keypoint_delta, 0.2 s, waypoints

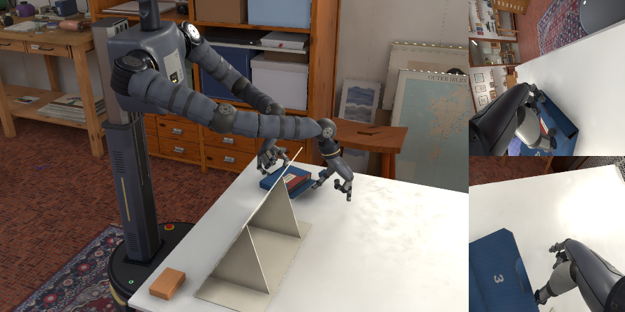R 285 868 1343, -34 94 -8, 94 32 -14, 72, tips 15 -13 123, 15 105 124, 6 43 74, -10 40 66, -21 39 60. L 121 895 1543, 45 72 -53, 85 -16 51, 38, tips 13 -10 114, 15 -84 115, 6 -43 74, -10 -40 66, -21 -40 60. Base. Camera 1666, -2 47 88, 100 4 0

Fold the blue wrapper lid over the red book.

R500501499506502500498498502t500500500i500500500m500500501r501500500l500500500 L501507500494504499501501504t509497500i500501501m500499500r501500500l500500501 B500500500
